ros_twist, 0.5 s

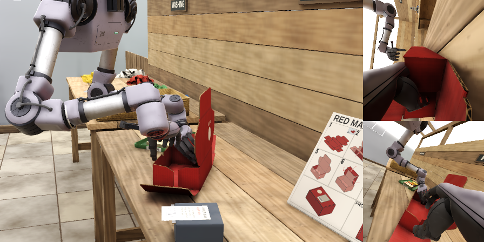R 312 -210 154, -15 41 -90, 6 91 40, 59, tips 15 15 124, 25 98 126, 5 80 125, -14 85 122, -36 84 110. L 365 87 33, 71 -28 -65, 21 96 -19, 2, tips 12 -33 125, 21 -51 126, 5 -48 124, -11 -50 121, -36 -87 110. Base. Camera 653 -1371 523, -22 95 -23, 97 23 1

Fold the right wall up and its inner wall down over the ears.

right_twist: {linear: {x: 0.009, y: -0.053, z: 0.020}, angular: {x: 0.05, y: -0.15, z: -0.01}}
right_gripper: {position: 0.067}
right_thumb: {thumb_x: 0.000, thumb_y: -0.002, thumb_z: 0.000}
right_index: {index_x: 0.000, index_y: -0.004, index_z: 0.000}
right_middle: {middle_x: 0.000, middle_y: 0.002, middle_z: 0.000}
right_ring: {ring_x: 0.000, ring_y: -0.006, ring_z: 0.000}
right_little: {little_x: 0.000, little_y: -0.005, little_z: 0.000}
left_twist: {linear: {x: 0.000, y: 0.000, z: 0.000}, angular: {x: 0.00, y: 0.00, z: 0.00}}
left_gripper: {position: 0.000}
left_thumb: {thumb_x: 0.000, thumb_y: 0.000, thumb_z: 0.000}
left_index: {index_x: 0.000, index_y: 0.000, index_z: 0.000}
left_middle: {middle_x: 0.000, middle_y: 0.000, middle_z: 0.000}
left_ring: {ring_x: 0.000, ring_y: 0.002, ring_z: 0.001}
left_little: {little_x: 0.001, little_y: 0.002, little_z: 0.002}
cmd_vel: {linear: {x: 0.000, y: 0.000}, angular: {z: 0.000}}
